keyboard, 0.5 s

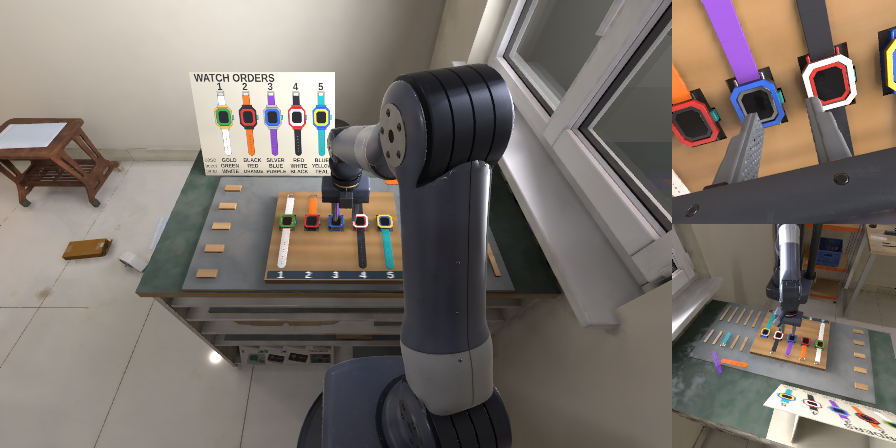R 23 594 492, 0 100 -1, 100 0 -1, 38. Base. Head 0 52. Camera 1522, 0 79 62, 100 0 0

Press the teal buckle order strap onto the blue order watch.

> d133 w30 q1
